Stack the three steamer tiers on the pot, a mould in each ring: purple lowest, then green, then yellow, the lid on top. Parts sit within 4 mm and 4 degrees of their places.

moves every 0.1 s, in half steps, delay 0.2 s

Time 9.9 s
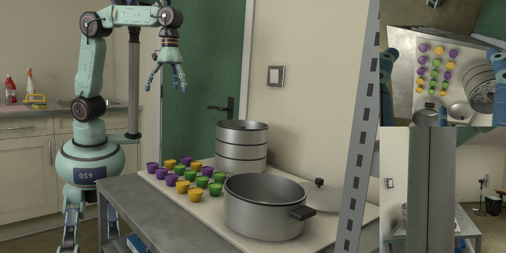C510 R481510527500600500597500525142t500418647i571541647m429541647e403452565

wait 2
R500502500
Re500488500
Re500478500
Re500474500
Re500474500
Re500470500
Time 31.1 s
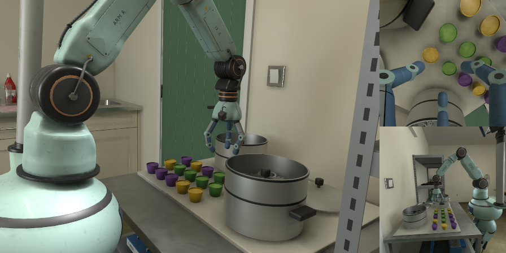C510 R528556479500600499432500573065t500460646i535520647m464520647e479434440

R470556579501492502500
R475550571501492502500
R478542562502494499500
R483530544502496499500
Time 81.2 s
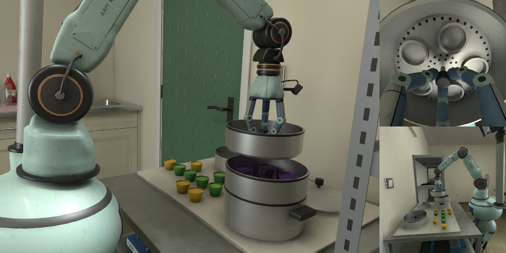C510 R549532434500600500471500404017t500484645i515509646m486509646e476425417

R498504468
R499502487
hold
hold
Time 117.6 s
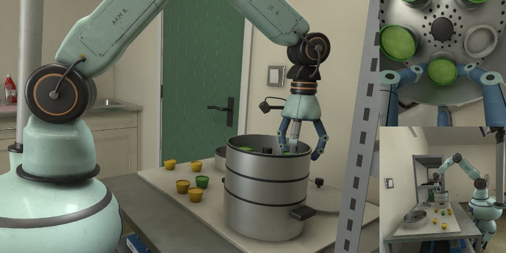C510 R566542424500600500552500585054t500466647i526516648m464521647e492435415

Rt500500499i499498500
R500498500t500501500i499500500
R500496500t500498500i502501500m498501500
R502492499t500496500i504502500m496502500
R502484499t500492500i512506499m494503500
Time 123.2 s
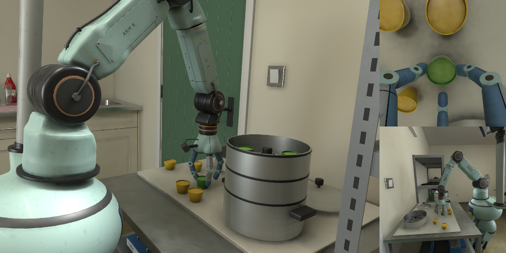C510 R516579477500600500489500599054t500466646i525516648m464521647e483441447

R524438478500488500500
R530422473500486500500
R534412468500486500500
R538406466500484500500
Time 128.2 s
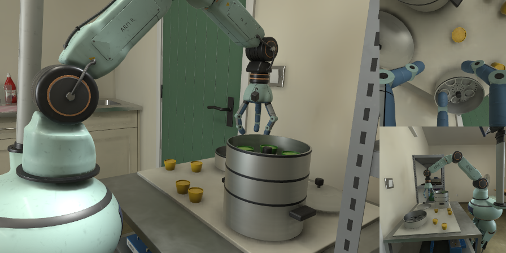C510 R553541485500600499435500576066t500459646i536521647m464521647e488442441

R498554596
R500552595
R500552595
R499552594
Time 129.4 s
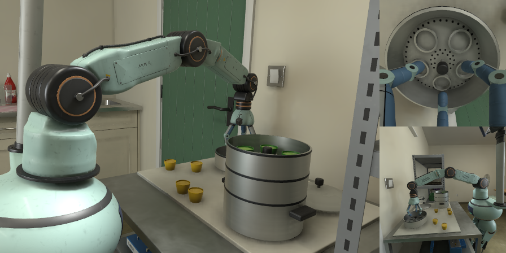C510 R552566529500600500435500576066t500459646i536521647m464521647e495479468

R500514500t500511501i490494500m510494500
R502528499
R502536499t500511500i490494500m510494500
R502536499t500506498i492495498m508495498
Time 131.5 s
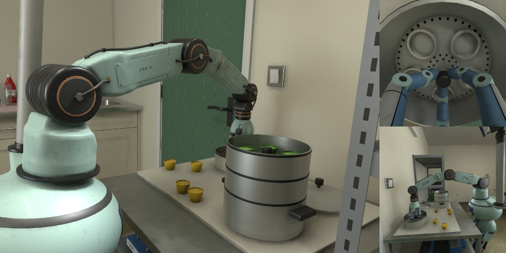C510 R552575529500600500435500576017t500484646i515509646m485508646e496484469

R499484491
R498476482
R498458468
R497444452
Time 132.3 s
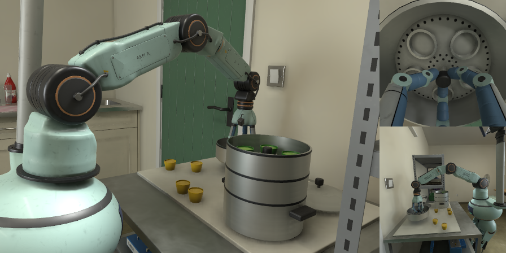C510 R552560516500600500435500576017t500484646i515509646m485508646e493461459

R497420426
R497420426
R497420426
R496418424
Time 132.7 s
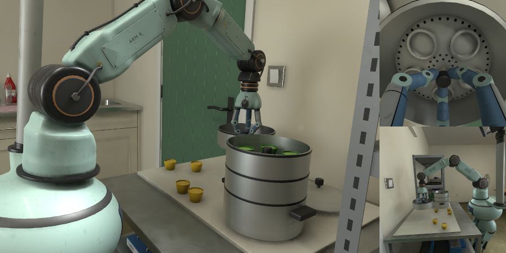C510 R551543500500600501435500576017t500484646i515509646m485508646e488445447

R497418426
R497422426
R497436421
R497448414
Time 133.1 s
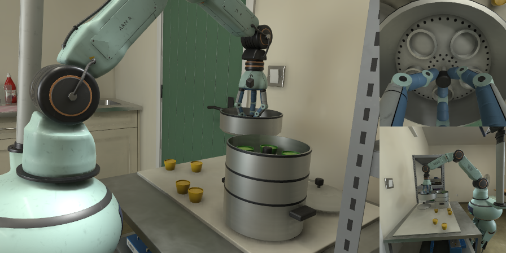C510 R550525483500600501435500576017t500484646i515509646m485508646e481434436

R497470407
R497488400
R497500395
R495504393
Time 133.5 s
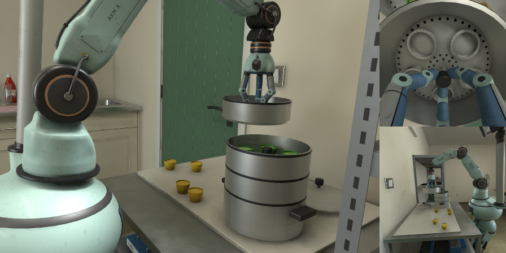C510 R550516463500600501435500576017t500484646i515509646m485508646e475426425

R494506395
R494508395
R495508403
R495506422
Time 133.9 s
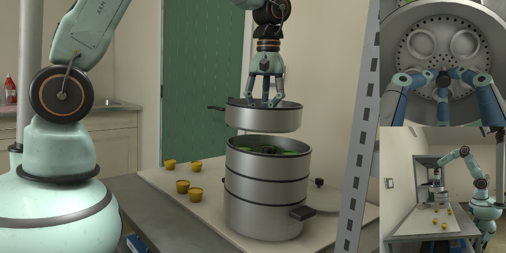C510 R549517440500600501434500576017t500484646i515509646m485508646e471423417

R497506447
R498504468
R500502486
hold
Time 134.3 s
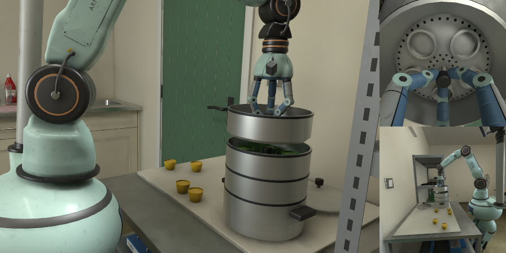C510 R548519425500600501435500576017t500484646i515508646m485508646e469422413

hold
hold
R500506500
R498514501500502500500
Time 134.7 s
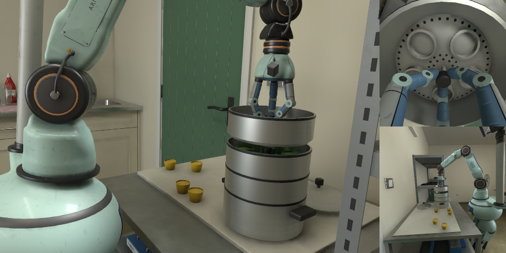C510 R548520424500600500435500576017t500484646i515509646m485508646e470422413

R498516501
R500516500500502500500
R499514498
R499514498
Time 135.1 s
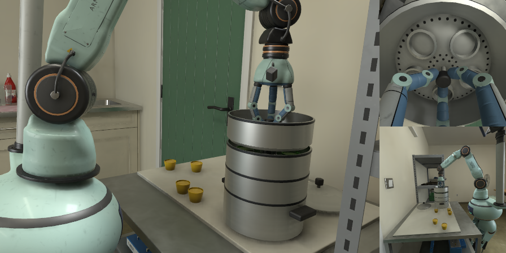C510 R548523424500600500435500576017t500484646i515509646m485508646e471422413

R500510500
R500508500
hold
hold
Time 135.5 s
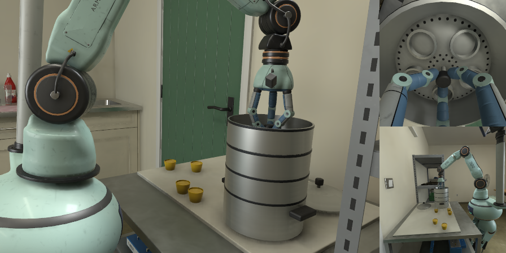C510 R548526424500600500436500577017t500484646i515509646m485508646e472423413

Rt500515493i481488488m519489489
Rt500505498i493496497m507496497
R500498500t500499500i501500500m499500500
R500494500t500497500i503502500m497502500
R499486503t500495500i504502500m496502500
R498476508t500482500i515509500m485509500
R496464527t500478500i518511500m481511500
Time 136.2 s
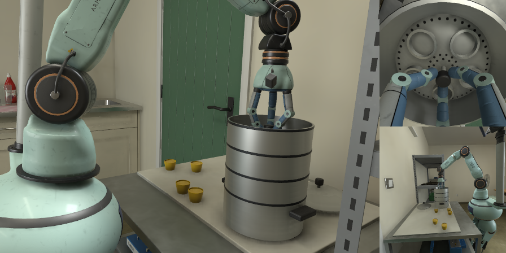C510 R548525424500600500436500577023t500481646i517510646m483510646e471422413

R493456545i515509500m485509500
R490458569
R485462588
R483472599
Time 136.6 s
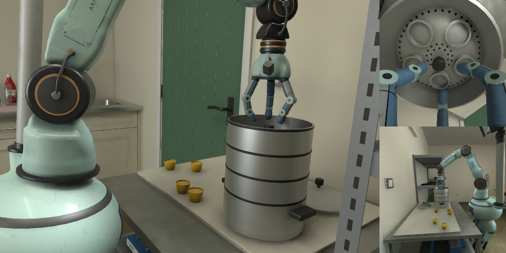C510 R547517431500600500436500577062t500460646i534520647m466519647e468421415

R481486600
R484508594
R487532582
R489560564503498501500
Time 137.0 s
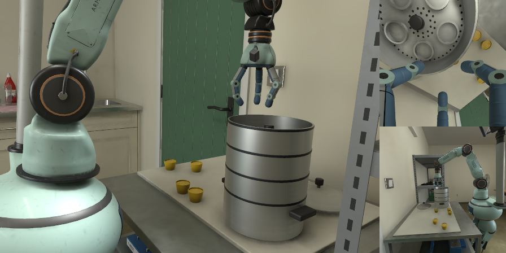C510 R543512452500600499436501577066t500459646i535520647m465520647e467422421

R490582551
R491596541
R492600536
R493604533
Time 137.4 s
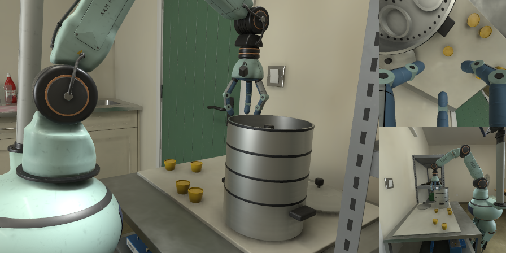C510 R540526466500600500435500576066t500459646i536521647m465520647e474427428

R493606530
R495606525
R496604517500498500500
R497592509
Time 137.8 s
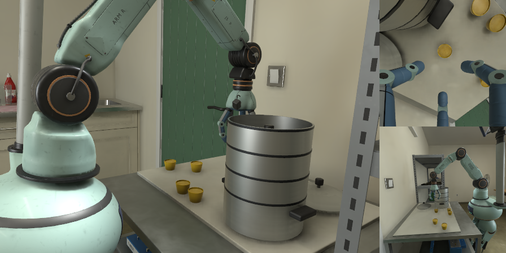C510 R539550473500600500435500576066t500459646i536521647m465520647e483435437

R498580504
R500556500
R500536500
R500516500
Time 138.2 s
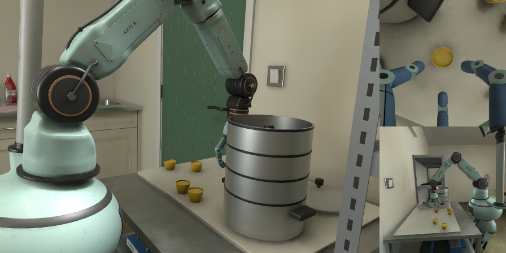C510 R538569475499600500434500575066t500459646i536521647m465520647e490444443

hold
hold
R499516498
R499532498
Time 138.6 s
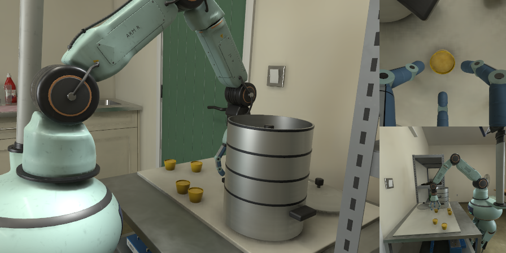C510 R538573475500600500434500575066t500459646i536521647m465520647e491445443

R502534499
R502526499
R500514500
hold
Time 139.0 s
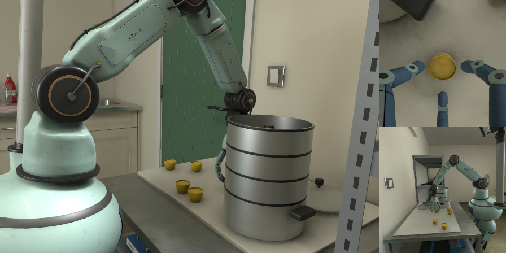C510 R538579475499600500434500575066t500459646i536521647m465520647e494449445

hold
hold
Rt500506500i498499501
hold
hold
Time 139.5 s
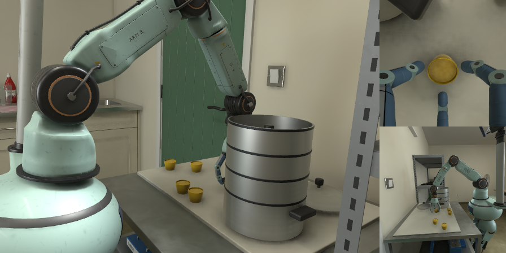C510 R538580475500600500434500575065t500460646i535520647m465520647e494449445

Rt500503500i497498500
Ri496498500
hold
Ri496498500
Ri496498500
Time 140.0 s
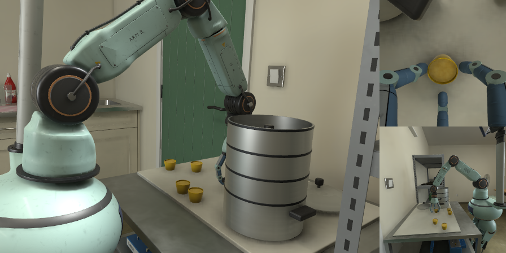C510 R538580475500600500434500575058t500466646i532518647m465520647e494449445

hold
Ri496498500
Ri497497500
Ri497497500
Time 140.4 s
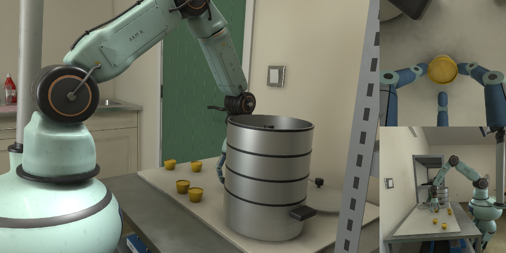C510 R538580475500600500434500575056t500466646i528517648m465520647e494449445

Rt500501501i497496500
R500490500t500502501
R500474500t500504500
R500450500t500505499
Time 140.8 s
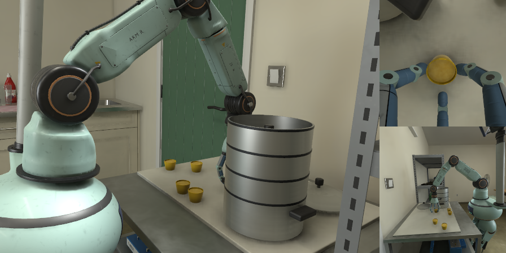C510 R538579475500600500434500575055t500465647i526515648m465520647e494449445

R500428500t500505498
R499412498
R502402496
R506396491
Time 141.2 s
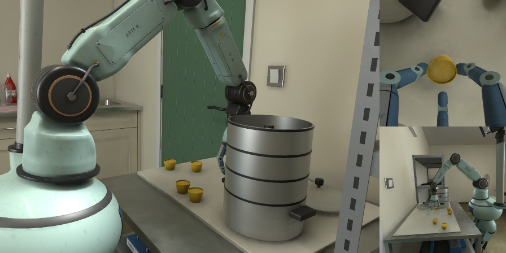C510 R538567475500600500434500575054t500467647i527516649m465520647e487440440

R509398485500500500500
R513402475
R515400469
R516404466
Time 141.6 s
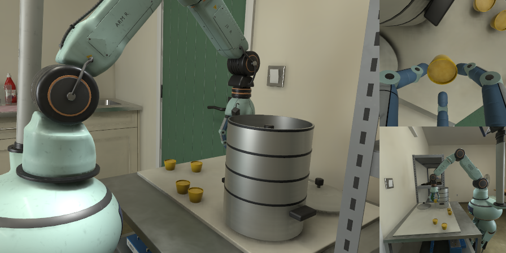C510 R540544472500600500434500575054t500467647i527516649m465520647e479431433

R518402465
R518402465
R518408462
R520422454
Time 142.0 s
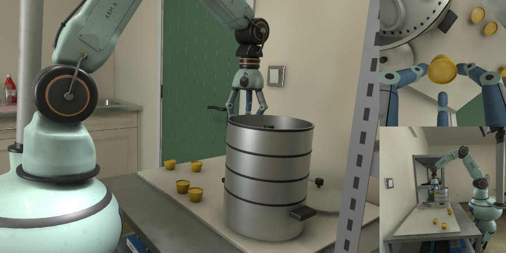C510 R543522465500600501434500575054t500467647i527516649m465520647e472425426

R525446446
R529480438500502500500
R531512434
R529534441
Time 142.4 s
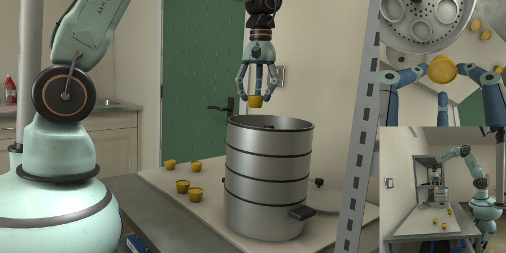C510 R548508454500600501434500576054t500467647i527516649m465520647e471423421

R521546455
R511540474
R504530488
R501514497
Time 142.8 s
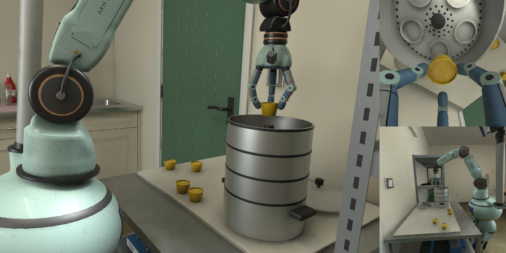C510 R553515442500600501435499576054t500467647i527516649m465520647e475425419

hold
hold
R499516498
R501532497
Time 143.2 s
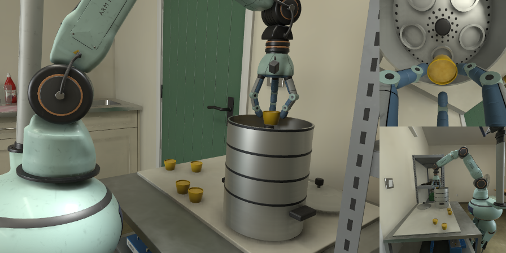C510 R554518442500600501435500576054t500467647i527516649m465520647e475425419

R502538499
R500532500
R500524500
R500518500
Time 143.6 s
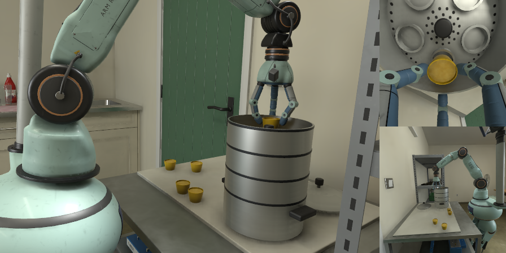C510 R554524441500600501435500576054t500467647i527516649m465520647e478427420

hold
hold
hold
Rt500499500i498497499
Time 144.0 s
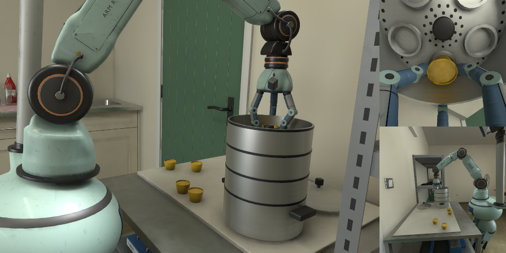C510 R554527441500600501435500576054t500467647i527516649m465520647e479427420

R500498500i499499500
R500496500i501501500m499501500
R500492500t500498500i503502500m497502500
R498484501t500496500i505503500m495503500
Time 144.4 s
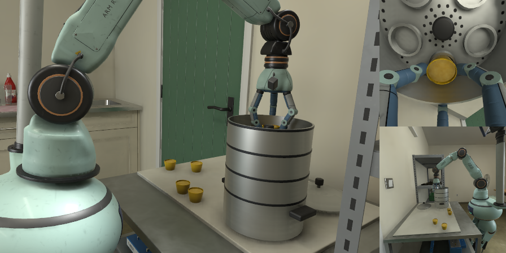C510 R554527441500600501435500576055t500465647i527516649m465520647e479427420

R496474505500502500500t500493500i511506498m496502500
R491456515500506500500t500495500i508504498m500499500
R485444529498510501500i505502498m503498500
R474448548498514501500i501500499
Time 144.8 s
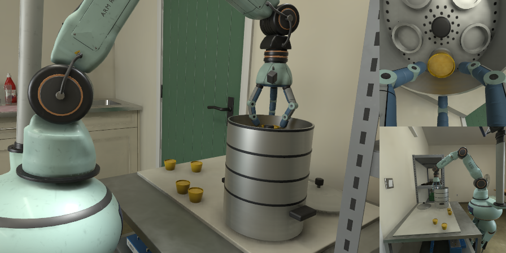C510 R553521443500600501437500577068t500459647i535521647m461523647e476426420

R466460565500520500500
R459488576500524500500
R456518579500526500500
R457546578500526500500
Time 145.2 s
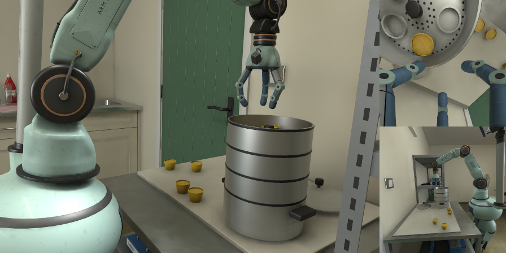C510 R546513456500600500448501586067t500459647i536521647m464521647e470423422

R460562574501524502500i499500500
R462570570503524501500
R461574568502524499500
R461574568500522500500
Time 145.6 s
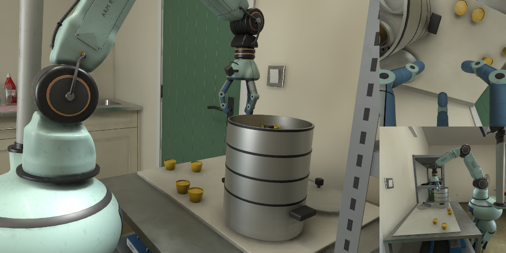C510 R536526472500600500466500594067t500459647i536521647m464521647e471426429

R461576568501522502500
R462574567503522501500
R461576568502522499500
R461576568500522500500
